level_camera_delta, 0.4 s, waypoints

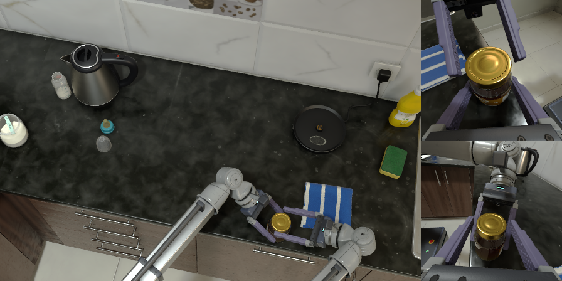R 231 1628 526, -86 37 35, 37 0 93, 70. L 224 1692 529, 64 65 -41, -54 0 -84, 69. Camera 1728, 1 90 44, 100 -1 0

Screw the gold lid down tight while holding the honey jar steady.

R499501500500499500460 L500500500500500500490
